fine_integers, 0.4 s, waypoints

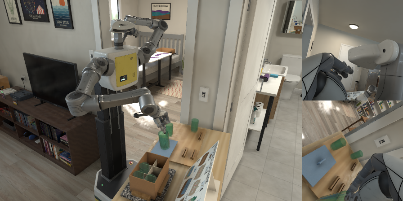R 625 -226 264, 37 13 -92, -35 94 -1, 0, tips 17 43 134, 19 55 135, 7 48 68, -11 46 61. L 53 91 679, 36 -80 -48, -88 -11 -47, 104, tips 9 10 133, 25 -112 135, 6 -113 135, -11 -113 131. Camera 1196 -1059 904, -57 71 -41, 78 63 0
62540,-22563,26400,-4965,26998,818,0,1734,4288,13352,1862,5541,13511,671,4840,6782,-1065,4602,6057,5255,9125,67880,16275,-18728,14026,10370,876,995,13308,2491,-11244,13485,649,-11259,13531,-1138,-11324,13129

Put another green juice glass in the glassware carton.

66718,-34694,23178,-4225,27102,585,0,2183,7284,11854,2423,2550,11857,670,4822,6797,-1062,4532,6108,5268,9051,67881,16279,-18735,14020,10370,877,987,13311,2493,-11248,13484,649,-11251,13532,-1138,-11323,13129
